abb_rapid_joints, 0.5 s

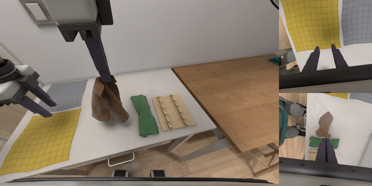R joints 124 -4 -84 76 -61 99 -18, 360 95 1097, 5 2 -100, 97 22 5, 2. L joints 111 81 -98 121 99 -99 -37, 353 370 932, 0 0 -100, 97 23 0, 40. Torso joints 293. Base. Head 0 48. Camera 149 0 1260, 67 0 -74, 0 -100 0
T_ROB_R: MoveAbsJ [123.6,-4.1,-83.6,76.2,-60.8,99.4,-18.2], vmax, fine, tool0;
T_ROB_R: g_MoveTo 2.4;
T_ROB_L: MoveAbsJ [111.4,81.2,-98.4,120.7,99.2,-99.3,-36.6], vmax, fine, tool0;
T_ROB_L: g_MoveTo 40.2;
Set_torso [293.1];
Set_base [0.0,0.0,0.0];
Set_head [0.1,48.1];

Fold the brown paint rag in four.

T_ROB_R: MoveAbsJ [123.6,-4.1,-83.6,76.2,-60.8,99.5,-18.2], vmax, fine, tool0;
T_ROB_R: g_MoveTo 0.1;
